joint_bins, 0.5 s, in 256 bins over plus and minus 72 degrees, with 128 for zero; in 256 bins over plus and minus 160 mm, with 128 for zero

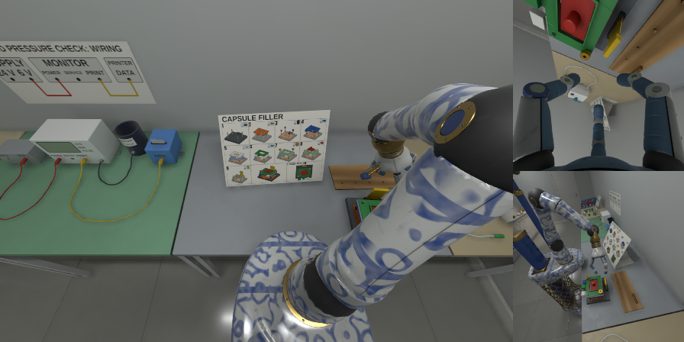R joints 53 12 29 125 -59 45 24, 374 -303 211, 0 -57 -82, 99 -9 6, 62, tips 0 -39 147, 34 20 147, -34 20 147. Torso joints 588. Base. Head 0 55. Camera 12 151 752, 57 0 -82, 0 -100 0

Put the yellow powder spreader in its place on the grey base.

162 117 132 124 216 123 38 112 128 128 128 128 128 128 128 128 128 128 128 128 128 128 128
